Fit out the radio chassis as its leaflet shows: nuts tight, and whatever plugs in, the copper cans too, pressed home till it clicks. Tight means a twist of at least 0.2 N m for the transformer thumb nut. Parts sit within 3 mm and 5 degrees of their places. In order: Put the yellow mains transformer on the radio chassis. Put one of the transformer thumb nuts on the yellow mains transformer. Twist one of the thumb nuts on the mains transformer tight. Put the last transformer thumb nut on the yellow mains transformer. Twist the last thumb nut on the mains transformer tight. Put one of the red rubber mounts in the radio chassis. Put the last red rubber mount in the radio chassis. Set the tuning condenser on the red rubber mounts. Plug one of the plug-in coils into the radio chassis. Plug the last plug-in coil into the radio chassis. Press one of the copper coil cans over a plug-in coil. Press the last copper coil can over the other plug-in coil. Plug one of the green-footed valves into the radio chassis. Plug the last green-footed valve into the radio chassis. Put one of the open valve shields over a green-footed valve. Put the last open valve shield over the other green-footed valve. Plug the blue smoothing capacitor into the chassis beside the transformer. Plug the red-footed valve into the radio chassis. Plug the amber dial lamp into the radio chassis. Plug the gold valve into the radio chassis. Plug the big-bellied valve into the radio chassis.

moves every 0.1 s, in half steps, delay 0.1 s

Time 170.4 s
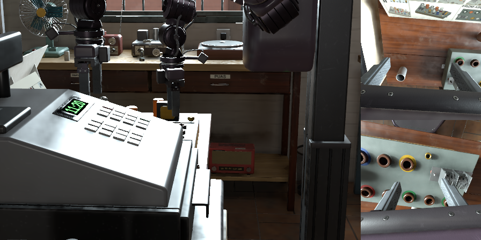C515 R493600658500600500519500402073e494496723 L445575592500600499508501600110e515482569

R503498494500500500500
R502498499
hold
hold
hold
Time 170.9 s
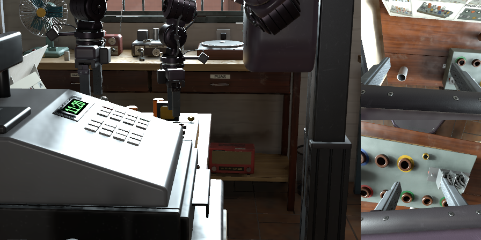C515 R493600656500600501519501402073e494496723 L446575591500600500508500600110e515482569

hold
hold
hold
R484502513500506500472
R466506525500514500500
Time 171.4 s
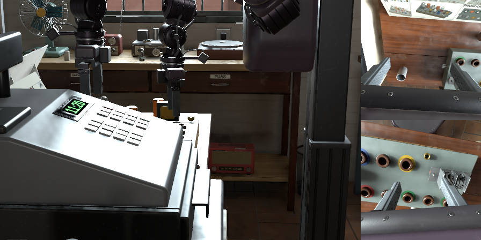C515 R493600657500600500519500402073e494496723 L446575591500600500508500600110e515482569

R457506530500524500500
R457506530500532500500
R456506528500536500500
R456508528500536500500
R458508528501536502500
